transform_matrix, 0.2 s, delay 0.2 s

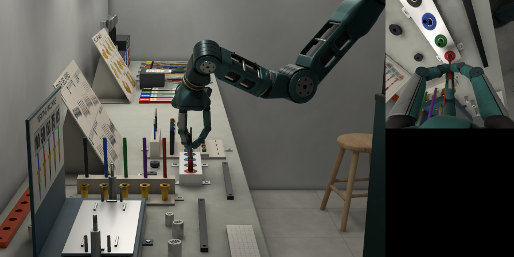R 187 492 110, -1 1 -100, -100 -8 1, 1, tips 0 -9 152, 8 5 152, -7 4 152. Base. Camera -1227 1226 564, 86 -45 -25, -46 -89 1
matrix: 0.075 -0.997 -0.014 0.187 -0.997 -0.075 0.011 0.492 -0.012 0.013 -1.000 0.110; gripper: 0.001; thumb: 0.000 -0.009 0.152; index: 0.008 0.005 0.152; middle: -0.007 0.004 0.152
base: 0.000 0.000 0.000

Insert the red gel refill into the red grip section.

matrix: 0.075 -0.997 -0.014 0.187 -0.997 -0.075 0.012 0.492 -0.013 0.013 -1.000 0.101; gripper: 0.000; thumb: 0.000 -0.003 0.149; index: 0.000 0.000 0.147; middle: 0.001 -0.001 0.147
